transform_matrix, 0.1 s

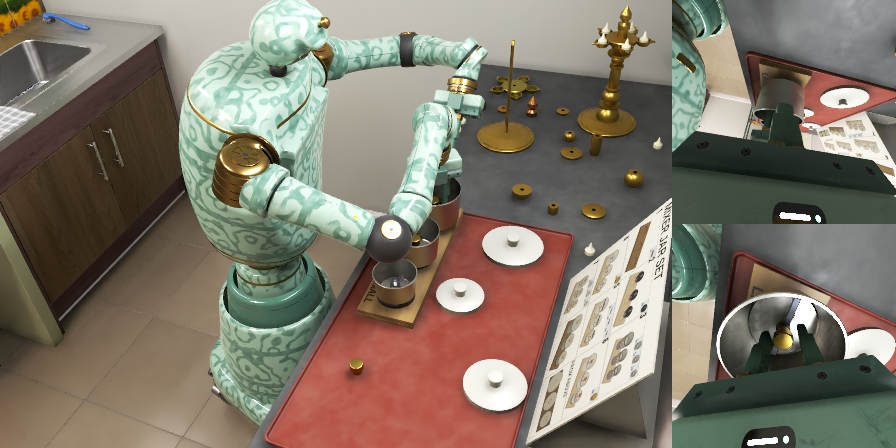R 445 -8 81, 0 0 -100, 90 43 0, 36. L 462 124 148, -11 -65 -75, 99 -17 -1, 0. Base. Camera 628 -1250 1061, -25 73 -63, 96 25 -9
right matrix: -0.435 0.901 -0.003 0.445 0.901 0.435 -0.004 -0.008 -0.002 -0.005 -1.000 0.081; gripper: 0.036
left matrix: 0.121 0.986 -0.113 0.462 0.744 -0.166 -0.647 0.124 -0.657 -0.006 -0.754 0.148; gripper: 0.000
base: 0.000 0.000 0.000

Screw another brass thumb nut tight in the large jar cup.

right matrix: -0.427 0.904 -0.005 0.445 0.904 0.427 -0.004 -0.008 -0.001 -0.006 -1.000 0.081; gripper: 0.000
left matrix: 0.122 0.986 -0.113 0.462 0.744 -0.166 -0.647 0.124 -0.657 -0.005 -0.754 0.148
